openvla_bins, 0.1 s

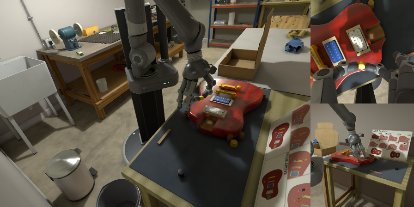R 202 -22 754, 24 89 39, -88 37 -30, 16, tips 0 -22 158, 30 95 176, 0 17 159, -30 95 176. Base. Camera 1386, -11 -81 -58

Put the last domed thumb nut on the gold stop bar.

140 120 138 131 128 129 2 128 128 128 128 128 128 128 128 128 128 128 128 128 128 128
